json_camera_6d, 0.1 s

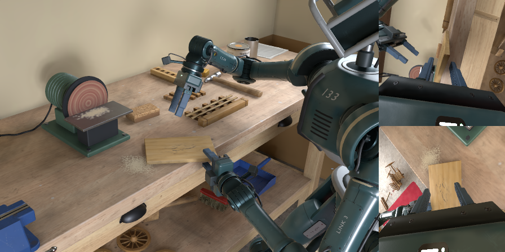R -42 -48 1323, -37 92 9, -31 -22 93, 60. L 54 100 1305, -41 -44 80, -3 88 48, 40. Camera 711, 3 -88 -47
{"right": {"position": [-0.042, -0.048, 1.323], "rotation": [-0.876, -0.315, -0.365, -0.308, -0.218, 0.926], "gripper": 0.060}, "left": {"position": [0.054, 0.100, 1.305], "rotation": [0.913, -0.171, 0.370, -0.028, 0.879, 0.476], "gripper": 0.040}}

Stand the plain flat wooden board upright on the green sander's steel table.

{"right": {"position": [-0.053, -0.081, 1.323], "rotation": [-0.852, -0.342, -0.396, -0.393, -0.083, 0.916], "gripper": 0.060}, "left": {"position": [0.049, 0.095, 1.314], "rotation": [0.913, -0.172, 0.371, -0.027, 0.880, 0.475], "gripper": 0.000}}
